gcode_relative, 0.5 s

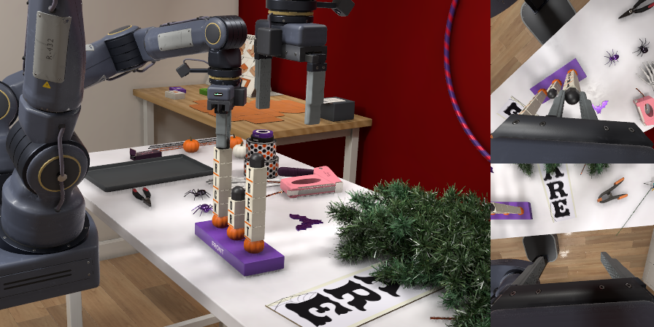R 321 -501 383, 0 0 -100, 0 -100 0, 110. L 469 -83 225, 0 0 -100, 69 73 0, 27. Base. Camera -251 -1272 571, 53 80 -27, 84 -54 3

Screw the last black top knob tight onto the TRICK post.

T2 G91 G1 X-0.6 Y0.6 Z0.8 A0.0 B0.0 C-7.1 S38.1
